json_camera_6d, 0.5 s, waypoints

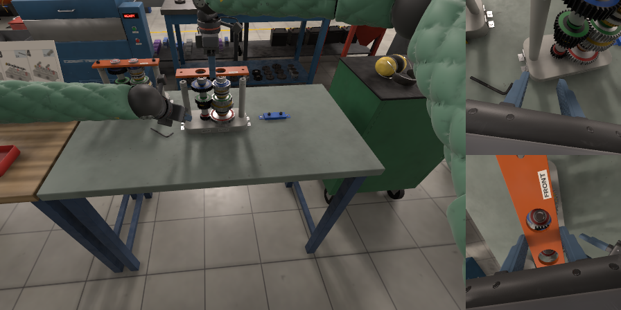R -70 -290 762, -1 69 72, 10 72 -69, 51. L -177 -134 779, 23 1 97, 94 24 -23, 46. Base. Head -6 45. Camera 576, 0 -69 -72
{"right": {"position": [-0.070, -0.290, 0.762], "rotation": [0.995, -0.067, 0.073, 0.099, 0.717, -0.690], "gripper": 0.051}, "left": {"position": [-0.177, -0.134, 0.779], "rotation": [0.239, -0.970, -0.047, 0.943, 0.243, -0.226], "gripper": 0.046}, "base": [0.000, 0.000, 0.000], "head": [-0.097, 0.793]}

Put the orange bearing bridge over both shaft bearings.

{"right": {"position": [-0.068, -0.288, 0.763], "rotation": [0.995, -0.071, 0.069, 0.099, 0.691, -0.716], "gripper": 0.041}, "left": {"position": [-0.175, -0.135, 0.780], "rotation": [0.237, -0.970, -0.046, 0.945, 0.241, -0.223], "gripper": 0.046}, "base": [0.000, 0.000, 0.000], "head": [-0.098, 0.793]}
